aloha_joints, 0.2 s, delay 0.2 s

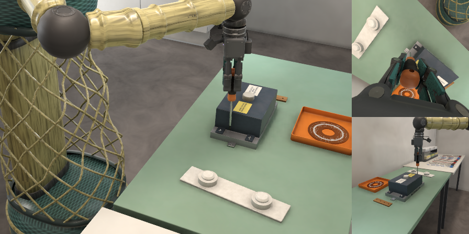R joints 79 42 94 102 -103 -89 39, 759 -153 1026, 6 -4 -100, -36 93 -6, 31. Torso joints 803. Camera 1088 -1362 1701, -32 78 -54, 92 40 3
[1.374, 0.731, 1.648, 1.784, -1.801, -1.551, 0.676, 0.27, 0.803]

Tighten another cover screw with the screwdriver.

[1.419, 0.719, 1.595, 1.757, -1.803, -1.510, -0.142, 0.19, 0.802]
